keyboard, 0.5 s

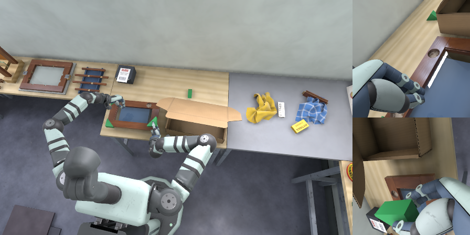R -179 1180 451, -28 -6 96, 10 99 9, 22, tips 13 20 104, 20 54 105, 6 54 106, -9 36 47. L -396 1254 606, 26 92 -28, -59 -8 -81, 0, tips 13 -35 105, 20 -42 105, 5 -41 105, -8 -34 53. Base. Camera 1397, -4 92 38, 100 4 0

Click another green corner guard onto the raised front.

R> a3 f97 s22 k5 e7 j6 x15 index 0 -1 -1 L> d45 f11 w53 i17 e22 j9
